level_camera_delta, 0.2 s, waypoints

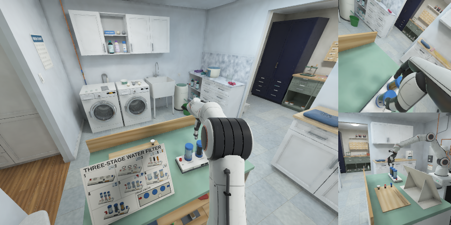R 226 583 742, -6 100 -2, 79 6 60, 47, tips 21 19 177, 22 113 178, 9 62 106, -14 57 93, -30 56 85. Base. Camera 1644, 0 48 88, 100 0 0

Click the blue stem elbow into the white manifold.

R469502500500483503494t500502500i500495500m500500500r500500500l500500500 B500500500
